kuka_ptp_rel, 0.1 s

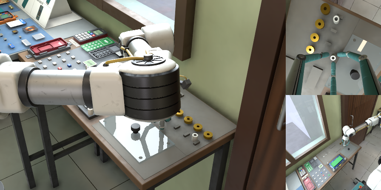R joints 111 48 -115 121 87 -72 -108, 558 -182 21, 8 1 -100, -100 0 -8, 30, tips 0 -22 199, 18 10 200, -18 11 200. Torso joints 265. Base. Camera 42 -926 782, 42 69 -59, 86 -51 1

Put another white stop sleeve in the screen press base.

GRIP(29.4)
